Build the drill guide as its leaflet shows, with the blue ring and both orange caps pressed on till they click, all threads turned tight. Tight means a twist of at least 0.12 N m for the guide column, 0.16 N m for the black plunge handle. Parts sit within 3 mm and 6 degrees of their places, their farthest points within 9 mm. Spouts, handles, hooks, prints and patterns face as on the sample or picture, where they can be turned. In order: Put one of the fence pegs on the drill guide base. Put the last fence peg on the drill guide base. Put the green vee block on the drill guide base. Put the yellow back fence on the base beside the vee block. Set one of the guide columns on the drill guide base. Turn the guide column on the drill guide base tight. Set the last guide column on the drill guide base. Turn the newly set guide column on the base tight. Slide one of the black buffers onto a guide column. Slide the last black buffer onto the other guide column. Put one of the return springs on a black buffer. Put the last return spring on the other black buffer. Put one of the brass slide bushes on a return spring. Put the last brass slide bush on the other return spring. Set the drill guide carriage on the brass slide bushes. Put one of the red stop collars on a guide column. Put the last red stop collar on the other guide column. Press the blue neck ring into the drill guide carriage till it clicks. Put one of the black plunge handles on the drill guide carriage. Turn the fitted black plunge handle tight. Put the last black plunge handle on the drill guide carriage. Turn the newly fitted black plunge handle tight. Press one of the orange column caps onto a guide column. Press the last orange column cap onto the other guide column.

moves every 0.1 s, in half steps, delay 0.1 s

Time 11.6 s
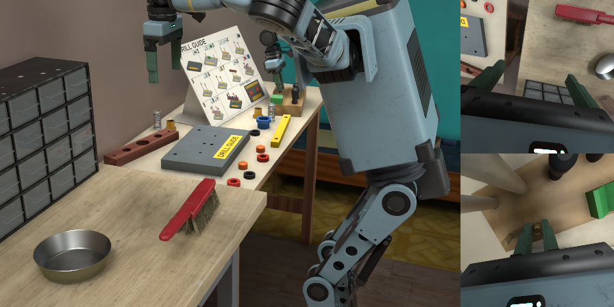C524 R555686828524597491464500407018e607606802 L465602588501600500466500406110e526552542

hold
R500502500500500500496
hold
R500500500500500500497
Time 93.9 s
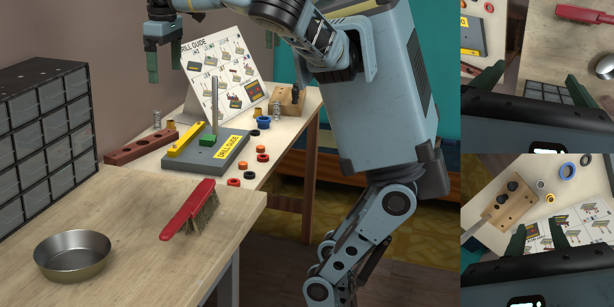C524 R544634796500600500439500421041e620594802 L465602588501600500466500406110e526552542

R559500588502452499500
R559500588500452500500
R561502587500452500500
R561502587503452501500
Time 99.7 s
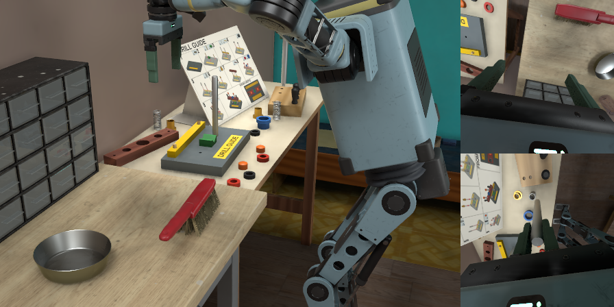C524 R552624776500600501600500495019e622592802 L465602588501600500466500406110e526552543

R450496404500444500500
R448500405500444500500
R447500405500446500500e398484489
R444500409498446501500e392482476
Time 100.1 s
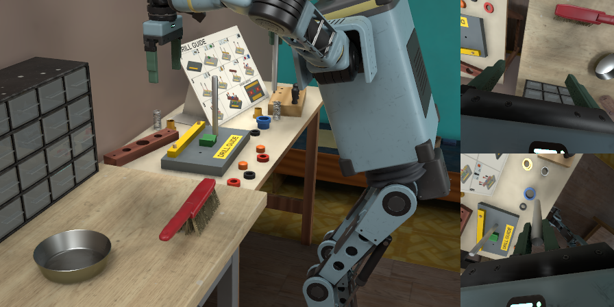C524 R541623756500600501593499536019e601590802 L465602588500600500466500406110e526552543

R442500410498446501500e394486471
R441500412500446500500e393492463
R437498414500446500500e393492452
R433500415500446500500e399494447
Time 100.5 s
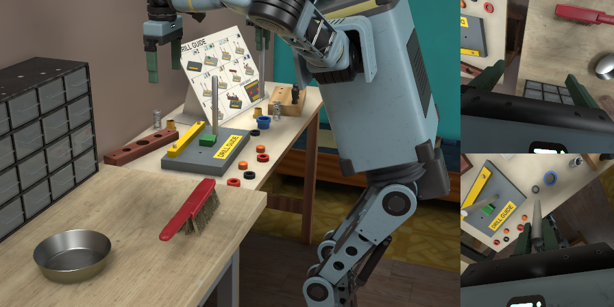C524 R528623737500600500571500570019e578587796 L465602588500600500466500406110e526552543

R432500416499446503500e404498439
R432498418499446503500e413496435
R431500419500444500500e418496431
R430504421500444500500e426498427
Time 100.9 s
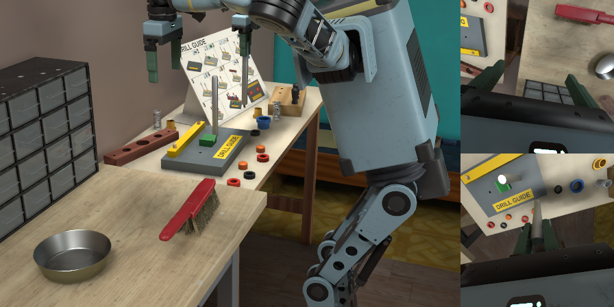C524 R512624716500600500532500595019e552585779 L465602588500600500466500406110e526552543

R428504422500446500500
R428506422501446502500
R428516424501446502500
R429524426498446501500
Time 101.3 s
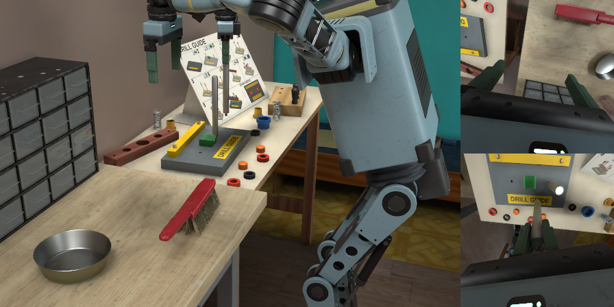C524 R498625701500600500496500600019e541586766 L465602588500600500466500406110e526552543

R432532427498444501500
R438548435501444502500e468516425
R445562443501446502500e472522429
R462568462500454500500e486532456
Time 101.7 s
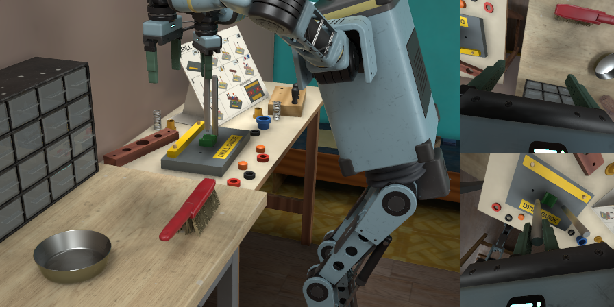C524 R484634686500600500456500590019e531589747 L465601588500600500466500406110e526552543

R479566481500462500500e492534477
R490538496499478503500
R498514501
R500500504500500500500
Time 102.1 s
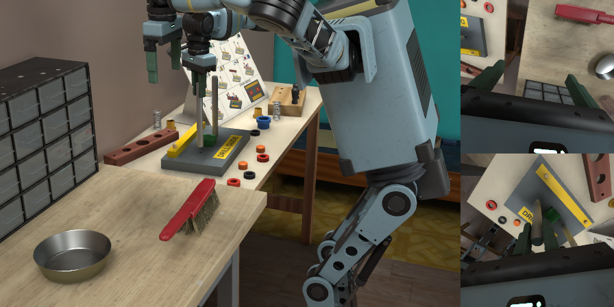C524 R480645682500600500437500577019e529595740 L465602588501600500466500406110e526552543

hold
R500498500
hold
hold
hold
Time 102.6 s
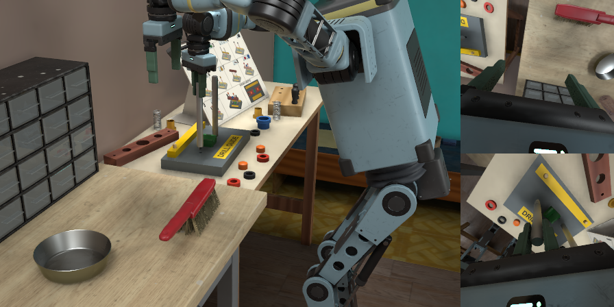C524 R480645682500600500437500577019e529595741 L465602588501600500466500406110e526552542

R500498500
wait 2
R498504501500500500490
R498512501
R498516501
R498514501499500498500
